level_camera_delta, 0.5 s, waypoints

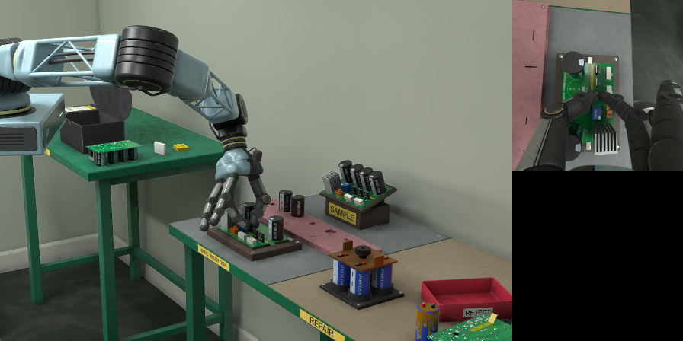R -18 683 1963, 19 87 -45, -86 -7 -50, 1, tips 0 -13 176, 30 111 168, 0 11 179, -30 108 169. Base. Camera 748, 0 27 96, 100 0 0

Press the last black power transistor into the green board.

R500504500499500500499t500504499i500504497m500493498r500500500 B500500500
